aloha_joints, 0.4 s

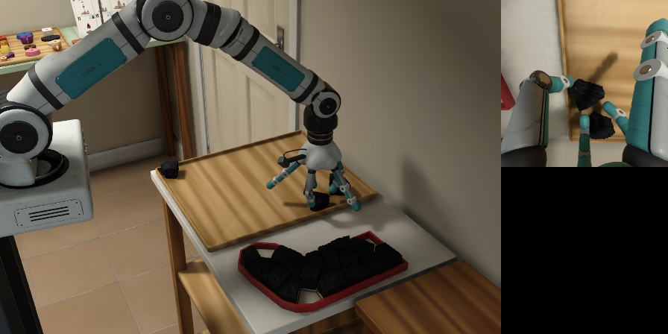R joints 0 51 80 0 49 -47, 692 -2 46, 0 0 -100, 68 73 0, 66, tips 0 -41 146, 112 -36 130, 24 33 147, -24 34 147, -110 -36 132. Torso joints 680. Base. Camera 217 -1089 849, 23 82 -52, 96 -29 -3
[0.005, 0.897, 1.395, 0.002, 0.847, -0.824, 0.42, 0.000, -0.041, 0.146, 0.112, -0.036, 0.130, 0.024, 0.033, 0.147, -0.024, 0.034, 0.147, -0.110, -0.036, 0.132, 0.680, 0.000, 0.000, 0.000]

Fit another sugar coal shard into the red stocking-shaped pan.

[0.004, 0.912, 1.395, 0.002, 0.832, -0.823, 0.32, 0.000, -0.032, 0.146, 0.112, -0.036, 0.130, 0.019, 0.027, 0.147, -0.020, 0.027, 0.147, -0.113, -0.037, 0.129, 0.680, 0.000, 0.000, 0.000]
